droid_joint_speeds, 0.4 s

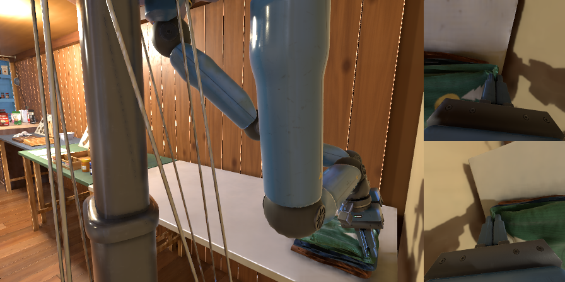R joints -15 3 93 -17 -90 -8, 475 -178 82, 17 -27 -95, -34 89 -31, 7. L joints -28 40 35 18 -58 -139, 604 -126 80, 14 -37 -92, 33 -86 40, 6. Torso joints 794. Base. Camera -183 -459 482, 50 85 -17, 86 -50 0

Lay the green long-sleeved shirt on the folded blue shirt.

[0.02, 0.00, 0.02, -0.01, -0.03, -0.03, 0.66, 0.00, -0.03, 0.09, 0.01, -0.04, 0.04, 0.66, 0.000, 0.000, 0.000, 0.000]
